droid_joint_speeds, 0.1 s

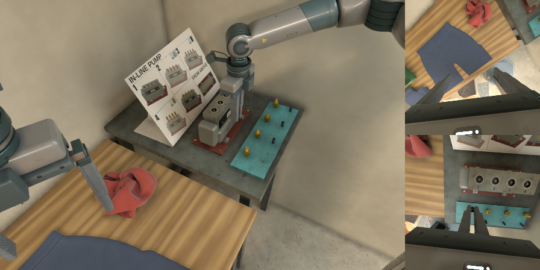R joints 106 16 -115 83 -72 73 -146, 667 -64 167, -1 0 -100, 45 -89 0, 10. L joints -2 122 18 118 125 -87 33, 411 437 394, 0 0 -100, 0 -100 0, 128. Torso joints 742. Base. Camera 150 325 752, 62 -31 -72, -50 -87 -5

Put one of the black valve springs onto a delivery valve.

[-0.10, -0.39, 0.01, -0.95, 0.20, 0.21, -0.41, 1.00, 0.00, 0.00, 0.00, 0.00, 0.00, 0.00, 0.00, 0.00, 0.000, 0.000, 0.000, 0.00]
